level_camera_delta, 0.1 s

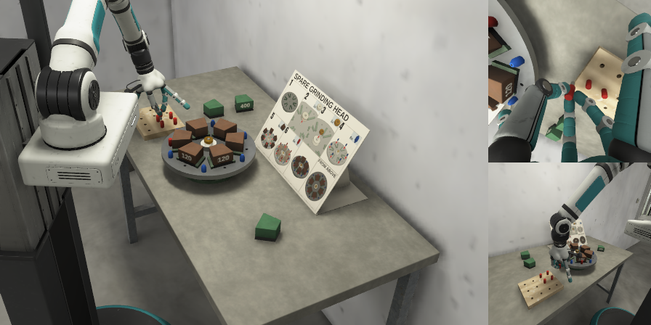R -275 964 1646, 25 97 -7, 1 7 100, 10, tips 0 -13 146, 106 -34 135, 8 10 147, -8 10 146, -104 -34 137. Base. Camera 1082, 1 58 81, 100 -2 0

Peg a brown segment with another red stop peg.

R554482481499540501490t500508496i494502505m496494496r504495497l503501503 B500500500
